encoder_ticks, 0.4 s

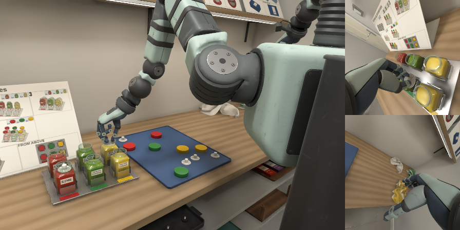R joints 153 25 62 115 66 -15 -3, 462 -104 395, 0 0 -100, 100 0 0, 81, tips 13 -10 103, 18 89 104, 3 90 105, -11 90 102. L joints 137 16 -24 129 29 6 70, 304 485 134, -1 -1 -100, 14 -99 1, 6, tips 13 -29 104, 19 -48 105, 5 -46 105, -9 -36 47. Torso joints 770. Base. Camera -428 333 485, 94 -6 -33, -4 -100 7
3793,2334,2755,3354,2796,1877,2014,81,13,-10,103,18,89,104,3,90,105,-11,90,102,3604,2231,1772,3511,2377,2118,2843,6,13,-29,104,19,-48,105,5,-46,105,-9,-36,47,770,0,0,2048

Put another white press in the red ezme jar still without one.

3793,2333,2755,3354,2796,1877,2014,81,13,-10,103,18,89,104,3,90,105,-11,90,102,3642,2389,1580,3354,2249,2154,2543,0,14,-38,101,18,-42,103,5,-43,103,-9,-35,48,770,0,0,2048
